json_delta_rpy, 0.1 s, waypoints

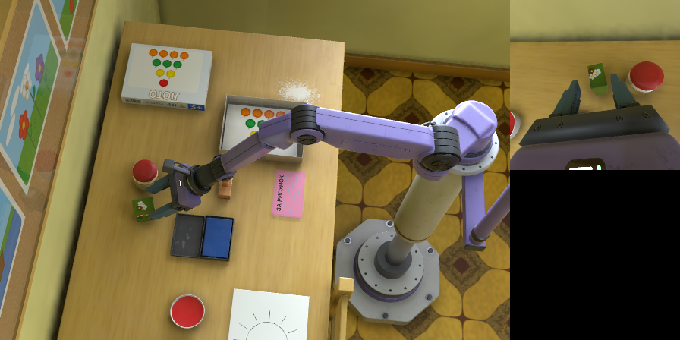R 697 174 84, 74 19 -64, 25 -97 0, 56. Camera 435 862 1749, 2 -43 -90, -99 -10 3

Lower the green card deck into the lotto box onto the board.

{"arm": {"position": {"x": 23.7, "y": 4.7, "z": -21.3}, "rotation": {"roll": 0.0, "pitch": 0.0, "yaw": -0.1}}}
